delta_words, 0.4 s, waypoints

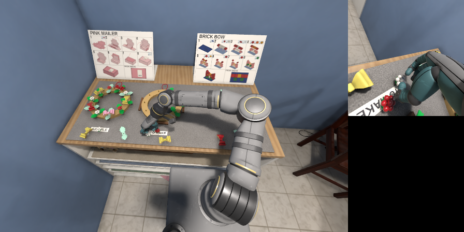R -119 604 333, 0 100 0, -91 0 -41, 10, tips 14 24 91, 15 56 92, 5 36 62. Base. Camera 1503, 0 81 58, 100 0 0

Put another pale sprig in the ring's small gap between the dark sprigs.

R close 1t500499500i499499500m500500500 B500506500
